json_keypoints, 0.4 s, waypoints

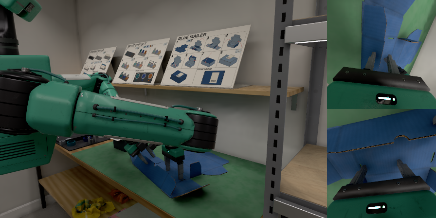R 598 -52 15, 5 -1 -100, 4 100 0, 89. L 531 53 62, 54 -3 -84, 84 -3 54, 33. Base. Camera 73 -781 473, 54 82 -19, 83 -56 -3
{"right": {"points": [592.3, -51.6, 135.0, 595.6, -106.7, 15.3, 600.0, 2.1, 14.9]}, "left": {"points": [466.9, 56.3, 163.3, 554.0, 51.8, 76.7, 508.9, 53.5, 47.8]}, "base": [0.0, 0.0, 0.000]}

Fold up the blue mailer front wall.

{"right": {"points": [589.8, -49.8, 122.2, 593.1, -108.5, 4.0, 596.8, 1.3, 0.7]}, "left": {"points": [472.8, 56.2, 129.0, 568.1, 51.5, 51.4, 526.1, 53.3, 18.2]}, "base": [0.0, -0.7, 0.000]}
